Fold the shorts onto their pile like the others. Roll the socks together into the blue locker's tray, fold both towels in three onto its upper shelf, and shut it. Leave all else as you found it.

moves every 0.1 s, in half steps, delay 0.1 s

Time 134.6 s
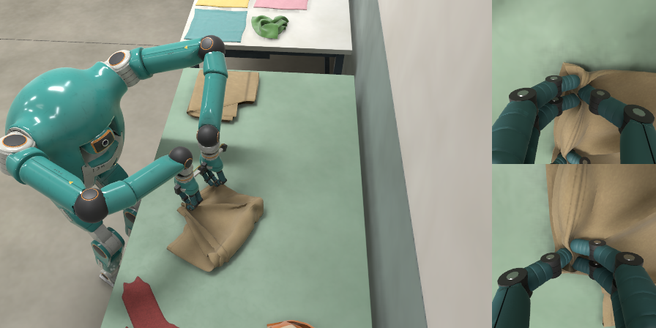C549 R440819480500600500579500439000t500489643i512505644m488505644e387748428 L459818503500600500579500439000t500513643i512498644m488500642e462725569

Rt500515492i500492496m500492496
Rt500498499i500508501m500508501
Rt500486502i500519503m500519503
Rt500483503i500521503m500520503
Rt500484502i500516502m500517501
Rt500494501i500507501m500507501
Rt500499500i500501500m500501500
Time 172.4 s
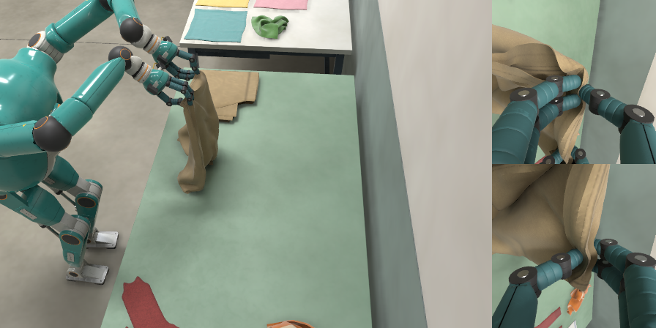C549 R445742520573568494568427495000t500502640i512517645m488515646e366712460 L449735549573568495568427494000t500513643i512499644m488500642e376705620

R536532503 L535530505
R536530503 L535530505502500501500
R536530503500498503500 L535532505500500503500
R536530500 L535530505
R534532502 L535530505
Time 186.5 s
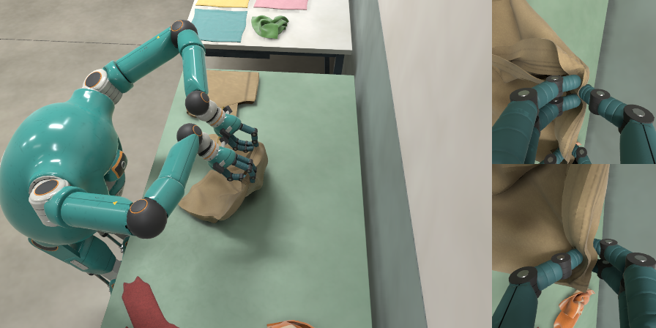C549 R491771468567574494574433494000t500502640i512516645m488515646e433721399 L495765496567574495574433494000t500513643i512499644m488500642e440712573

hold
hold
hold
hold
hold
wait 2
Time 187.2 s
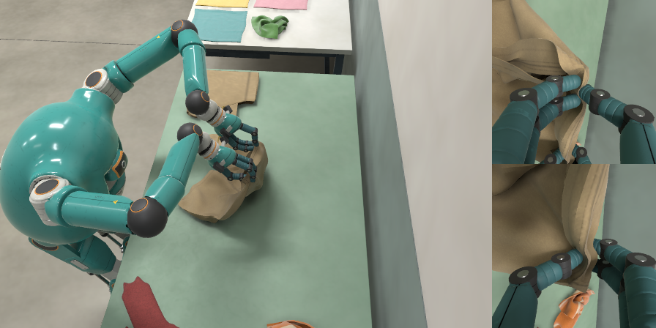C549 R491771468567574494574433494000t500502640i512516645m488515646e433721399 L495765496567574495574433494000t500513643i512499644m488500642e440712573

hold
L500500500
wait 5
R514512498500500503500 L514512498500500503500
R529522495 L528526497
R535528495501500506500 L537532496501500506500
R535528495 L537530496
R533528493500498503500 L534528496499500504500
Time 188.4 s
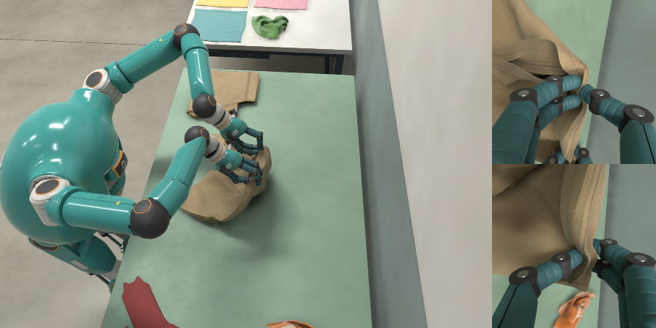C549 R497776467564576494576435494000t500502640i512516645m488515646e435724400 L501770496564576495576435494000t500513643i512499644m488500642e443716570

R532528495502498504500 L532528495499498504500
R532524495502500504500 L534530496502498504500
R533526493501500506500 L534530496502500504500
R535528495 L534530496499500504500
R535526495500498503500 L534530496499500504500
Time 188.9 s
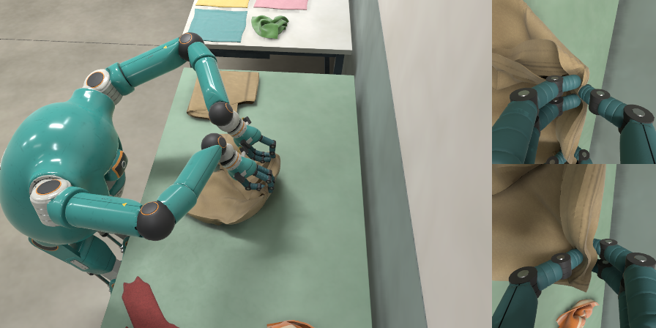C549 R506784466561579495579439494000t500502640i512516645m488515646e437730403 L510779494561579496579439494000t500513643i512499644m488500642e446722566

R533528493502498504500 L534530496500500503500
R532528495501500506500 L534532496500500503500e509516479
R529530495 L531534497500500503500
R527532496 L525536497
R524534496 L522538498
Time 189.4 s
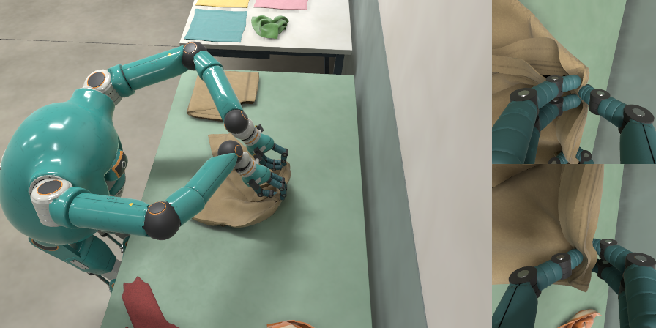C549 R515793465558581495581442494000t500502640i512516645m488515646e439735406 L519789493558581496581442494000t500513643i512499644m488500642e449728561

R524532496502500501500 L525536497500500500500
R524534496 L525538497500498503500
R524534496 L524538499
R524534496500500500500 L524538499
R524534496 L525540497500500500500
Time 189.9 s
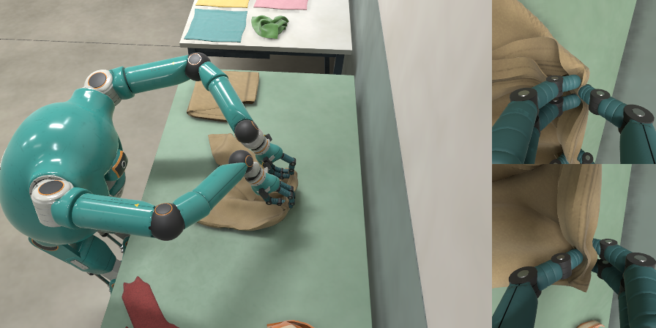C549 R522802464557582496582443494000t500502640i512516645m488515646e441741410 L526799492557582496582443494000t500513643i512499644m488500642e451735556

R524532496502500501500 L525540497
R525534494 L524538499500500500500
R525534494499500502500 L522538498500500503500
R524534496 L524538499
R524534496 L524540499
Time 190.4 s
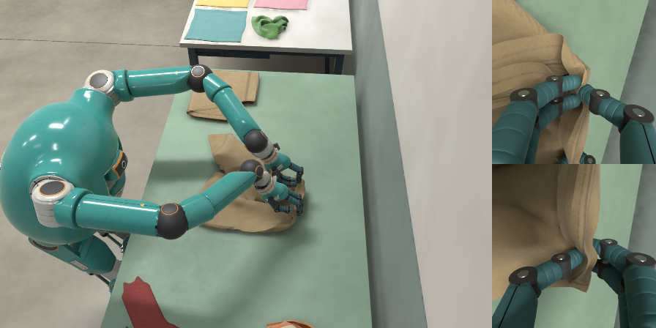C549 R528811463556583495582444494000t500502640i512516645m488515646e442748416 L532808491556583496583444494000t500513643i512499644m488500642e452743550

R522532495502500501500 L522536498
R514518496 L514522498
hold
hold
L500500503
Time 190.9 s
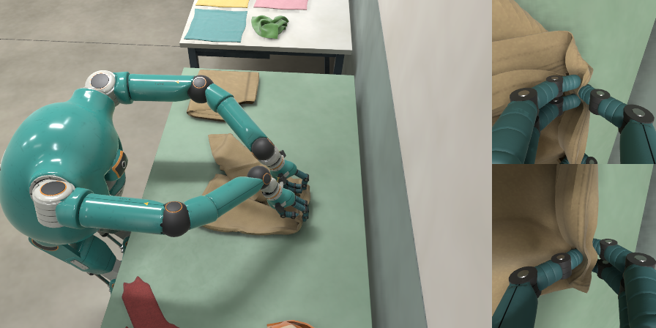C549 R531816463555583496583444494000t500502640i512516645m488515646e443751418 L535815491556583496583444494000t500513643i512499644m488500642e452747546

Rt500517489i500480492 Lt500477488i500517491m500512494
Rt500507495i500487495m500487494 Lt500485493i500508495m500504498
Rt500486503i500501499m500501499 Lt500500499i500491501m500488503
Rt500471505i500510501m500511501 Lt500511502i500478502m500477504
Rt500470505i500512501m500514501 Lt500514503i500477503m500475505
Rt500476502i500511501 Lt500513503i500482502m500481503
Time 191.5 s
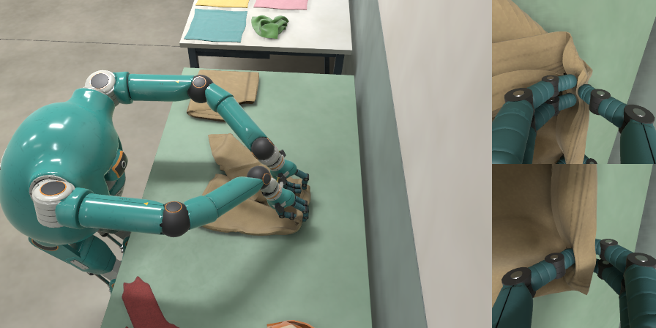C549 R531816462556583496583444494020t500484644i512521646m488520646e443751418 L536815491556583496583444494014t500518644i512487645m488487645e452747546

R500500503t500491501i500505501m500506501 Lt500505501i500492501m500492501
Rt500499500m500501500 Li500498500m500498500
Lm500501500
Rt500502500
hold
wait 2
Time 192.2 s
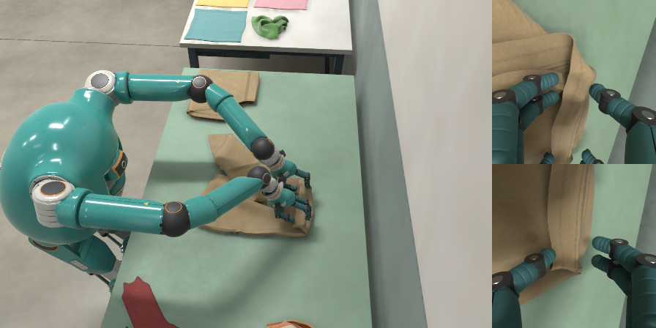C549 R531816463556583496583444494040t500471645i512528647m488528646e443751418 L535815491556583496583444494034t500526646i512475647m488476647e452747546

R494484501t500492500i500508499m500509500 L496484499t500508500i500492500m500492500
R490468500t500487500i500513499m500513500 L490468500t500516500i500484500m500483500
R489460501m500512500 L489458501
R489462501i500507500 L489462501
R489462501 L490462500
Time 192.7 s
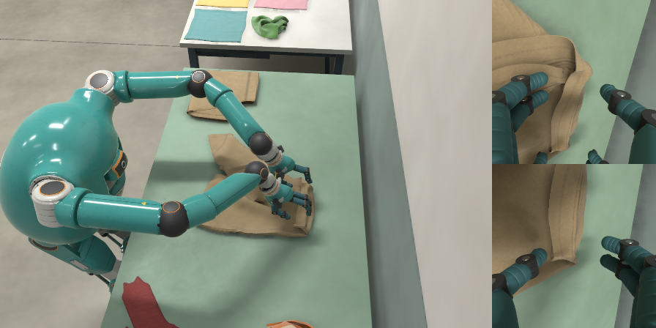C549 R529807463556583496583444494065t500459645i512540646m488540646e442746415 L533806491556583496582444494064t500541646i512460647m488460647e452742549

R487462500 L489462504502502501500
R481458498507510501500 L483460515507512501500e496464525
R474456494514522501500 L479458527513520500500
R472456490516526500500 L475458534514524501500
R472458490516526500500 L476462537516526503500
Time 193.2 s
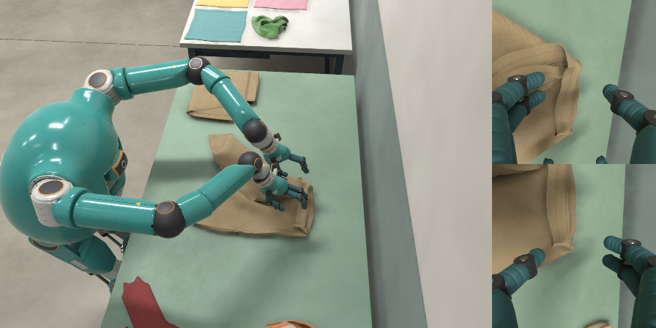C549 R523797461555583495581445479066t500458645i512541647m488541646e441739410 L528796496555583496581445479065t500542646i512460647m488459647e451733557

R473458492517524501500 L477460535517526501500
R472458490517524501500 L477458532517526501500
R472456490517526501500 L477458532517526501500
R471456492517526501500 L477458532517526501500
R472458490517526501500 L477460535517526501500
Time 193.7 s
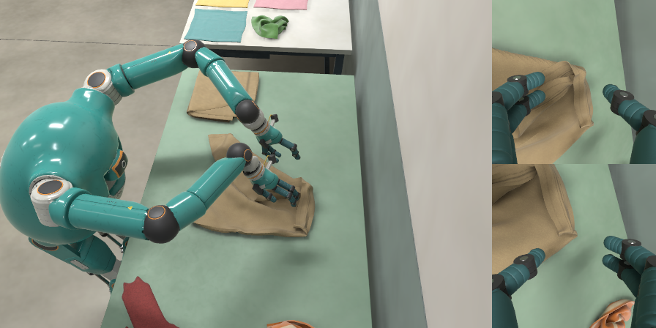C549 R515784459554584496571452449066t500458645i512541647m488541646e438734403 L521784507554584496571452449065t500542646i512460647m488459647e447725569

R472458490516526500500 L477460535517526501500
R473458492517526501500 L475460534517524501500
R473458492517524501500 L477460532516524500500
R472466490516526500500 L473466530516526500500
R469472491517528498500 L471470530518528499500
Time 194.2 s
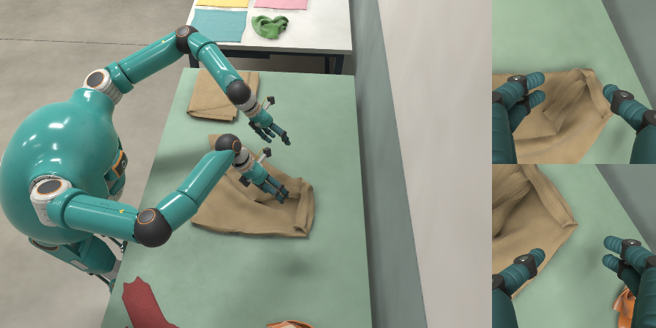C549 R508774456553584496557461428066t500458645i512541647m488541646e434729397 L515774515553584496557460428065t500542646i512460647m488459647e441719579

R469474488517528498500 L469472529517528498500
R470472489518526497500 L470474527517528498500e474480533
R470474489518526497500 L470474527518526497500e473480530
R470476489517526498500 L470476527518526497500e473484530
R470474489517528498500e485484483 L471474530518526497500
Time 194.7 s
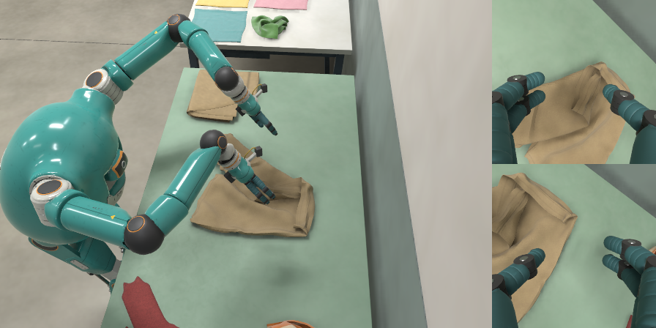C549 R500767453555584497536473411066t500458645i512541647m488541646e431726391 L506767522555583496535473410065t500542646i512460647m488459647e433714588

R469474491518528497500e482480481 L471474530517528498500
R469474491518528497500e484484482 L469474529518528499500
R469476488517528498500 L469476526520526498500
R470472489517526498500 L470472527518526497500
R469476491517526498500 L469474529517528498500
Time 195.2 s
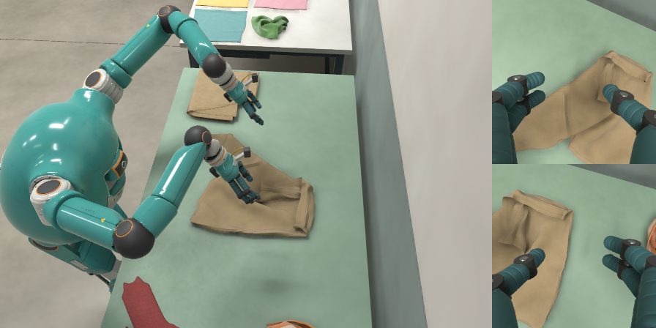C549 R492760450556582496510488401066t500458645i512541647m488541646e426722386 L498760530556583497510489401065t500542646i512460647m488459647e425711596

R469476491518526497500 L469474529517528498500
R472476490517526498500 L472478526517524498500
R482486493511516499500 L483486515511516499500
L496494505
L502500501
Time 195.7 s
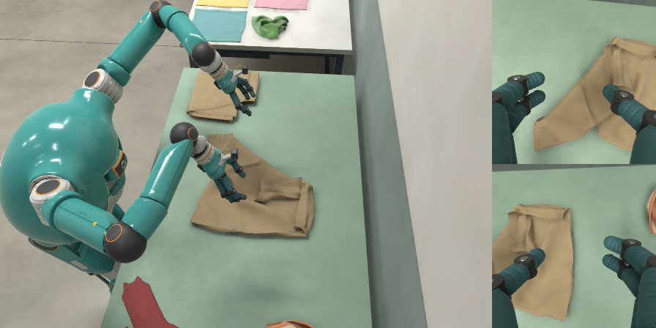C549 R486755448558582496493500400066t500458645i512541647m488541646e423721383 L493755535557582496492500400065t500542646i512460647m488459647e419711602

R502500501499500502500
hold
hold
R510516503493490499500t500504500i500496500m500496500 L499516489493490499500t500496500i500504500m500504500
R521534509486480499500t500511500i500489500m500489500 L495534478484480500500t500495500i500505500m500505500
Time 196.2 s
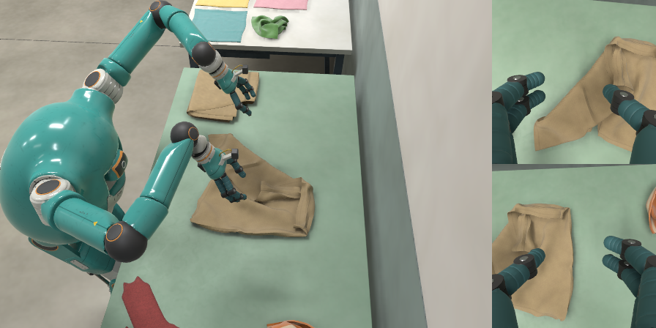C549 R487756449557582496495498400065t500459645i512540647m488540646e424721384 L492756535557582496495498400065t500541646i512460647m488459647e420711602

R527542511482476501500t500508499i500494499m500494499 L494542472482476501500t500495500i500505500m500505500
R527540511482476501500t500502500i500498500m500498500 L496540473483476499500t500495500i500505500m500505500
R524538512483476499500t500502500i500498500m500498500 L494538475483476499500t500495500i500505500m500505500
R522538510483476499500t500514497i500489498m500489498 L494538475481476498500t500496499e516504487
R522540510483476499500t500503500i500497500m500497500 L493538474481476498500t500486497i500511498m500511498
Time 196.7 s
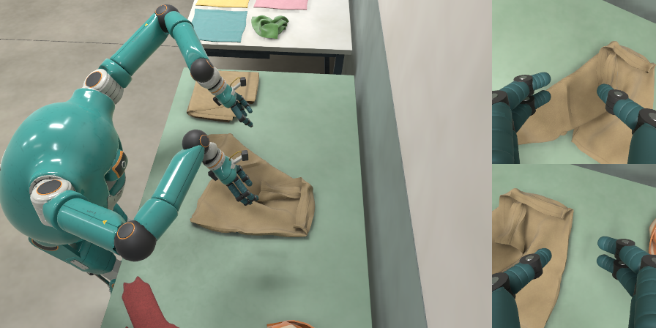C549 R494768452559581495520480404039t500473644i512529646m488528645e428726387 L491768527559580495520479404048t500533645i512468647m488467647e425713598

R524540512483476499500t500507499i500494500m500494500 L494538475483476499500t500495499i500504499m500504499
R524540512483476499500t500495501i500502501m500502501 L494540475482476501500t500502501i500499500m500499500
R524538512483476499500t500497501 L496540473482476501500m500496501
R524538512483478499500t500496501 L494538475483476499500
R522540510483478499500 L493538474483476499500t500502500
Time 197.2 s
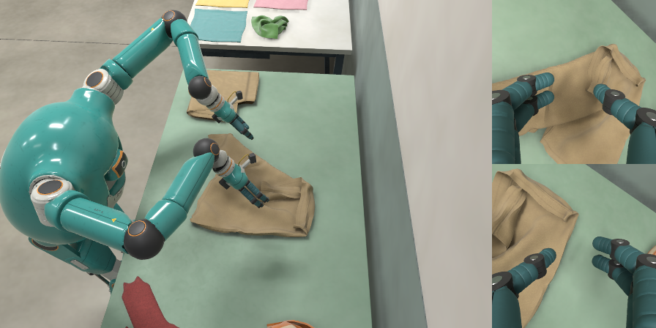C549 R500778455560580495538466414042t500470645i512529646m488529646e432730391 L490778521560580495539466414046t500532646i512469646m488469647e431717594

R524540509483476499500 L493538474483476499500
R524538509483476499500 L496540473483476499500e524516476
R524536512483476499500 L502536476483478499500e522514476
R523536513481476498500 L504534475482478501500
R521536512482478501500 L506532477482478501500
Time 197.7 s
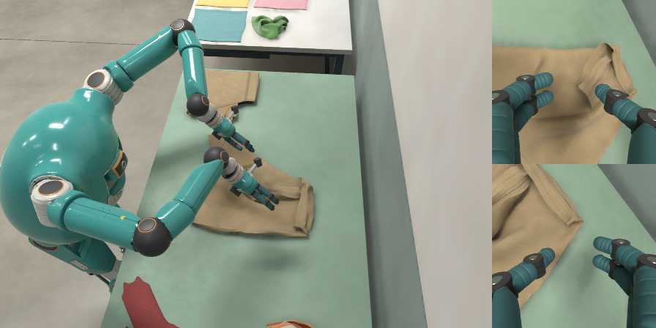C549 R506788458562579495556452432043t500469645i512529646m488529646e435735395 L489788513561579495556453432047t500533645i512469646m488469647e437722587

R521534512482478501500 L506530477480476499500
R521536512482478501500 L506532477480476499500
R523536513483476499500 L507532475482478501500
R524536512483476499500 L507532475483478499500
R522536510482478501500 L504532475483478499500
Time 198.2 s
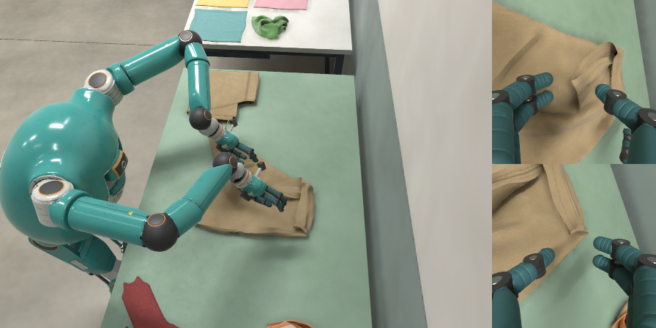C549 R512798461563578495568442455043t500469645i512530646m488529646e438739401 L491797507563578495568442455047t500533645i512469646m488469647e443730581

R521536512482478501500 L506532477482478501500
R521534512480478499500 L506530477480476499500
R521536512481476498500 L506532477480476499500e514528473
R521536512483476499500 L504532475482478501500
R522536510482478501500 L507532475482478501500
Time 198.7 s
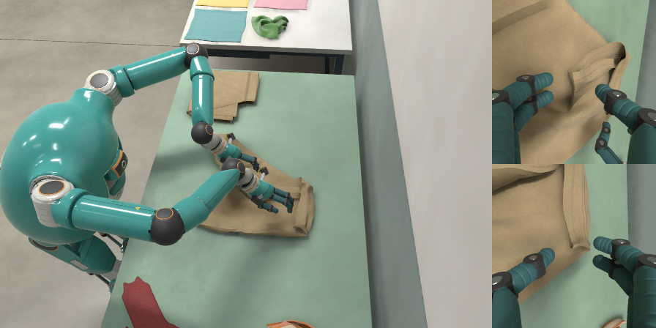C549 R518808465564577495575437481043t500469645i512530646m488529646e440743408 L492805500563577495575437481047t500533645i512469646m488469647e447738575

R521534512482480501500 L505532478483478499500
R514520508490486500500 L503518487490486500500
hold
L501500498
R500500500500500500500
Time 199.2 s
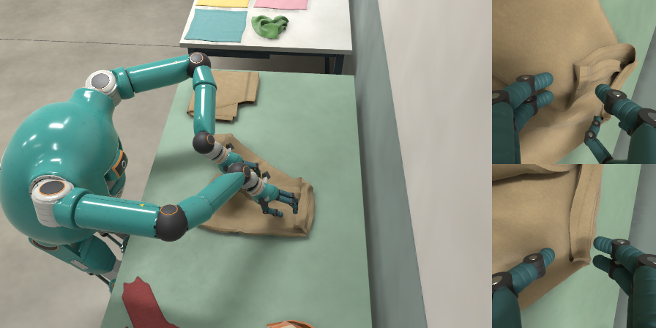C549 R521813466564577495576436494043t500469645i512530646m488529646e441745411 L493809497564577495577436494047t500533645i512469646m488469647e448742571

R500500500
hold
hold
R508506499 L507506501
R517512498 L517514501
R518514497 L521520499
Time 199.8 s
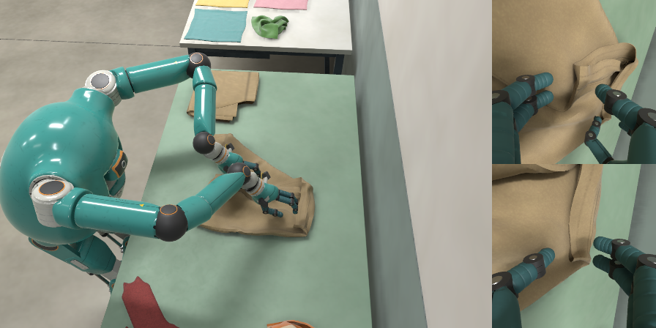C549 R522813466564577495576436494043t500469645i512530646m488529646e442746413 L494810497564577495577436494047t500533645i512469646m488469647e449744571

R519512495 L521518496
R518514497 L521516496
R517514498 L521516499
R517508498 L518510499
R518502499 L517504498
